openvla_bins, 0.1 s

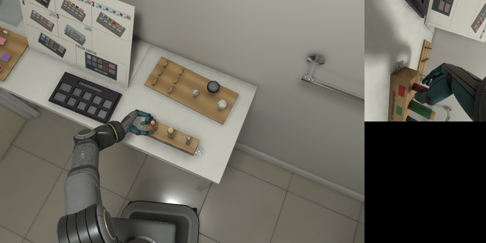R -99 15 912, 80 29 53, 16 -95 27, 15, tips 13 20 104, 13 59 106, 5 37 62. Camera 947, 0 -29 -96

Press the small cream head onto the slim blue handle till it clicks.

121 126 126 128 128 128 48 128 128 128 128 128 128 128 128 128
